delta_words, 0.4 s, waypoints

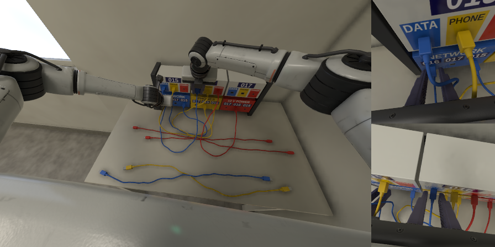R 59 404 490, 5 90 43, 99 0 -12, 27. L -114 511 511, 7 79 61, 99 0 -12, 27. Base. Camera 578, 0 81 59, 100 0 0

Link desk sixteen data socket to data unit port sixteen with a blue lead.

R right 6 up 29 near 18 cw 3 L left 4 up 42 near 26 ccw 1 B500500500
